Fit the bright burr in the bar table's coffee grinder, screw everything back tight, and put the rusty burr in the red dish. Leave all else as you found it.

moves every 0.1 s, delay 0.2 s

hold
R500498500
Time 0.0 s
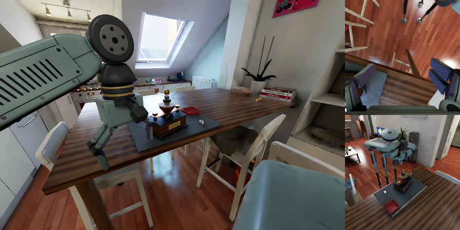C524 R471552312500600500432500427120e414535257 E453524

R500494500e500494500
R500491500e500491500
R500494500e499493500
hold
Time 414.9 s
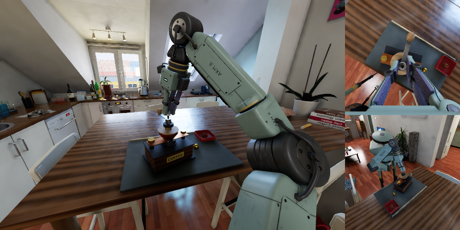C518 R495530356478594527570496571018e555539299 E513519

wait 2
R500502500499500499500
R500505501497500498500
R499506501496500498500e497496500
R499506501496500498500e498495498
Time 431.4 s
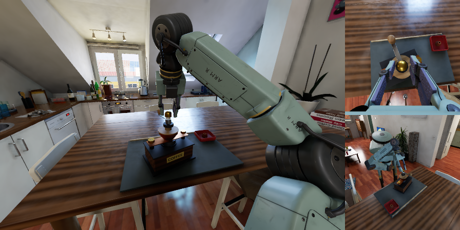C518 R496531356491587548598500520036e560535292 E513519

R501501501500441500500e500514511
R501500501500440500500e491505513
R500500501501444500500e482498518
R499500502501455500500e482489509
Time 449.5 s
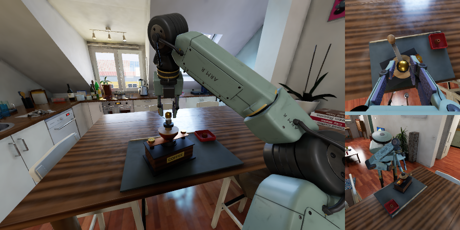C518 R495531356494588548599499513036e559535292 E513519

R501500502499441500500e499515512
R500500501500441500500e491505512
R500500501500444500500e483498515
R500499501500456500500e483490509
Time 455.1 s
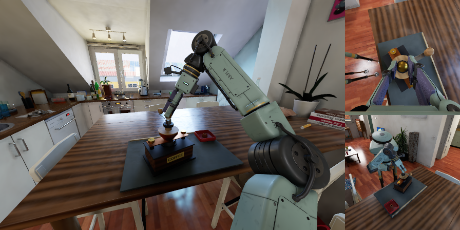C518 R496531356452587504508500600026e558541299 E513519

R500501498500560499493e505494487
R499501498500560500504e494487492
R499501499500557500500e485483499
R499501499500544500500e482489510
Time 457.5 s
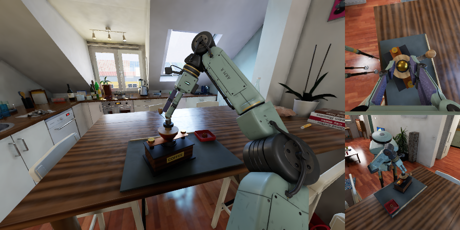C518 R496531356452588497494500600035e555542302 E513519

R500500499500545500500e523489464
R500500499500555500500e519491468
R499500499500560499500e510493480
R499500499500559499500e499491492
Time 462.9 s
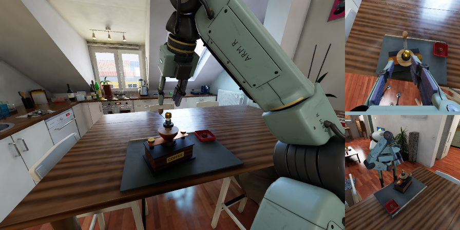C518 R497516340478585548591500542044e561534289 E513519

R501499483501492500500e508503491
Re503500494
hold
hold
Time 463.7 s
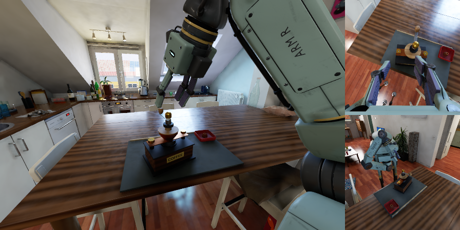C518 R498515329468583546582499558060e568537282 E513519

hold
hold
hold
hold
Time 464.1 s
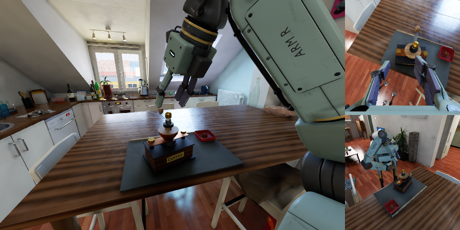C518 R498515329468583546582500557060e568537282 E513519

hold
hold
hold
hold
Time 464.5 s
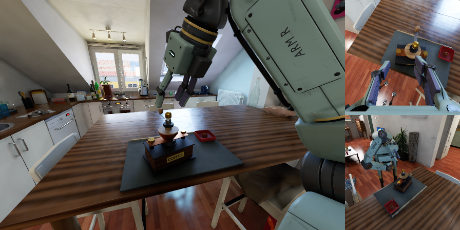C518 R498515329468583546582500557060e568537282 E513519

done
